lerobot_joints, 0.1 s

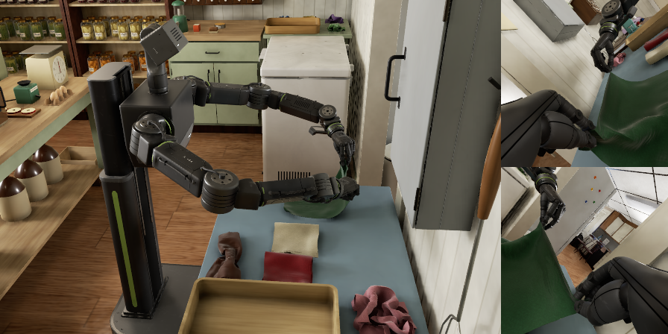R joints 75 40 -85 70 126 -27 -51, 677 -129 853, 28 35 -90, 56 70 44, 0, tips 13 38 102, 19 46 105, 4 44 104, -8 36 47, -19 35 43. L joints 76 33 -84 57 140 -43 -72, 675 115 852, 19 -40 -90, -40 80 -44, 0, tips 12 -35 106, 22 -43 106, 2 -39 106, -8 -36 47, -18 -35 43. Torso joints 618. Base. Camera 561 -1469 1675, -13 87 -47, 99 13 -3
{"right_j1.pos": 75.2, "right_j2.pos": 39.8, "right_j3.pos": -84.9, "right_j4.pos": 69.7, "right_j5.pos": 125.6, "right_j6.pos": -27.2, "right_j7.pos": -51.4, "right_grip.pos": 0, "right_thumb_x.pos": 13.1, "right_thumb_y.pos": 38.3, "right_thumb_z.pos": 102.4, "right_index_x.pos": 19.4, "right_index_y.pos": 46.4, "right_index_z.pos": 104.8, "right_middle_x.pos": 4.4, "right_middle_y.pos": 44.1, "right_middle_z.pos": 104.0, "right_ring_x.pos": -8.3, "right_ring_y.pos": 36.1, "right_ring_z.pos": 47.2, "right_little_x.pos": -18.6, "right_little_y.pos": 35.5, "right_little_z.pos": 43.1, "left_j1.pos": 75.7, "left_j2.pos": 33.5, "left_j3.pos": -83.7, "left_j4.pos": 56.6, "left_j5.pos": 140.0, "left_j6.pos": -42.9, "left_j7.pos": -71.7, "left_grip.pos": 0, "left_thumb_x.pos": 12.1, "left_thumb_y.pos": -35.4, "left_thumb_z.pos": 105.6, "left_index_x.pos": 21.6, "left_index_y.pos": -42.9, "left_index_z.pos": 105.8, "left_middle_x.pos": 1.8, "left_middle_y.pos": -39.3, "left_middle_z.pos": 106.3, "left_ring_x.pos": -8.5, "left_ring_y.pos": -35.7, "left_ring_z.pos": 46.6, "left_little_x.pos": -18.4, "left_little_y.pos": -35.3, "left_little_z.pos": 42.7, "t1.pos": 618.1, "forward.pos": 0.0, "left.pos": 0.0, "turn_left.pos": 0.0}

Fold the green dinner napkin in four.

{"right_j1.pos": 75.2, "right_j2.pos": 39.7, "right_j3.pos": -84.9, "right_j4.pos": 69.6, "right_j5.pos": 125.5, "right_j6.pos": -27.1, "right_j7.pos": -51.5, "right_grip.pos": 0, "right_thumb_x.pos": 13.6, "right_thumb_y.pos": 43.1, "right_thumb_z.pos": 100.5, "right_index_x.pos": 19.1, "right_index_y.pos": 42.5, "right_index_z.pos": 103.7, "right_middle_x.pos": 5.2, "right_middle_y.pos": 42.4, "right_middle_z.pos": 102.7, "right_ring_x.pos": -8.4, "right_ring_y.pos": 36.3, "right_ring_z.pos": 47.3, "right_little_x.pos": -17.9, "right_little_y.pos": 35.2, "right_little_z.pos": 43.5, "left_j1.pos": 75.7, "left_j2.pos": 33.4, "left_j3.pos": -83.6, "left_j4.pos": 56.4, "left_j5.pos": 140.0, "left_j6.pos": -42.9, "left_j7.pos": -71.9, "left_grip.pos": 0, "left_thumb_x.pos": 13.4, "left_thumb_y.pos": -52.6, "left_thumb_z.pos": 100.2, "left_index_x.pos": 17.8, "left_index_y.pos": -34.7, "left_index_z.pos": 102.7, "left_middle_x.pos": 3.8, "left_middle_y.pos": -31.9, "left_middle_z.pos": 102.2, "left_ring_x.pos": -9.0, "left_ring_y.pos": -35.2, "left_ring_z.pos": 47.1, "left_little_x.pos": -18.0, "left_little_y.pos": -35.3, "left_little_z.pos": 42.7, "t1.pos": 618.1, "forward.pos": 0.1, "left.pos": 0.0, "turn_left.pos": 0.0}
